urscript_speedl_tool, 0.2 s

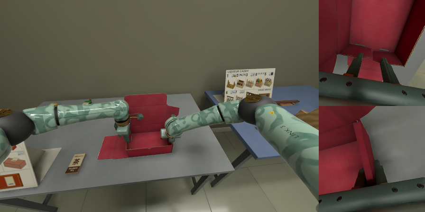R 56 580 381, -6 94 35, 100 3 10, 15. L -177 516 348, -1 100 1, 9 1 -100, 43. Base. Camera 604, 0 64 76, 100 0 0

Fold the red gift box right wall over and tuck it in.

speedl(in_tool([-0.007, 0.001, 0.019, 0.00, 0.00, 0.00]), a=5) # right
rq_move(235) # right
speedl(in_tool([0.000, 0.000, 0.000, 0.00, 0.00, 0.00]), a=5) # left
rq_move(152) # left
set_base([0.000, 0.000, 0.00])
